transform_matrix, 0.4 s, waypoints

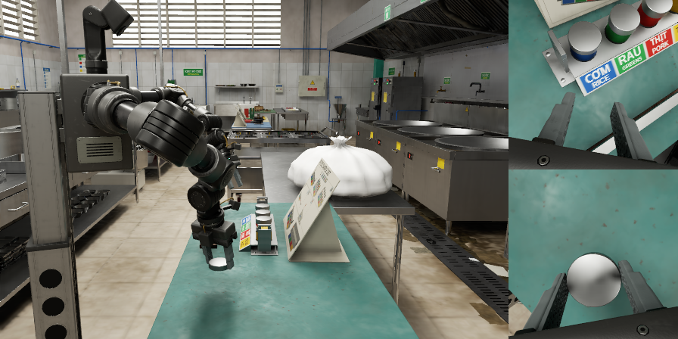R 330 -381 82, 20 17 -96, 65 -76 -1, 57. L 555 206 147, 26 -47 -85, -88 -48 0, 42. Base. Camera 57 -1423 543, 33 92 -19, 94 -34 0
right matrix: 0.737 0.646 0.197 0.330 0.623 -0.763 0.174 -0.381 0.263 -0.005 -0.965 0.082; gripper: 0.057
left matrix: 0.400 -0.880 0.256 0.555 -0.745 -0.475 -0.467 0.206 0.533 -0.004 -0.846 0.147; gripper: 0.042
base: 0.000 0.000 0.000

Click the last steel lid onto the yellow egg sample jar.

right matrix: 0.734 0.651 0.196 0.402 0.627 -0.759 0.172 -0.301 0.261 -0.003 -0.965 0.127; gripper: 0.047
left matrix: 0.416 -0.878 0.237 0.540 -0.760 -0.478 -0.441 0.251 0.500 0.003 -0.866 0.153
